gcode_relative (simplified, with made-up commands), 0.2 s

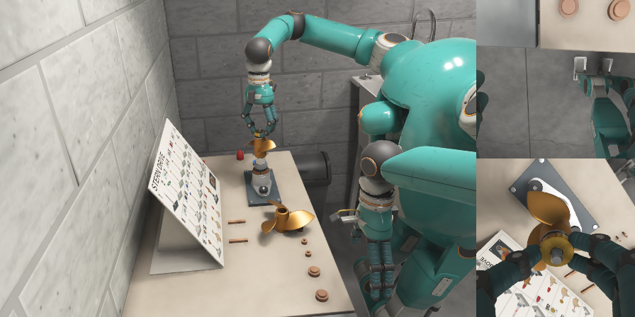R 444 -155 1005, 2 1 -100, -79 61 -1, 22, tips 0 -21 144, 12 20 146, -12 18 145. L 277 308 906, 0 0 -100, 0 -100 0, 126, tips 0 75 145, 12 -74 147, -12 -74 147. Base. Camera 535 842 1453, -2 -88 -47, -100 5 -5

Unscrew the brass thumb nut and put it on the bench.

T1 G91 G1 X0.8 Y0.4 Z0.1 A-0.4 B0.0 C25.3 S7.5
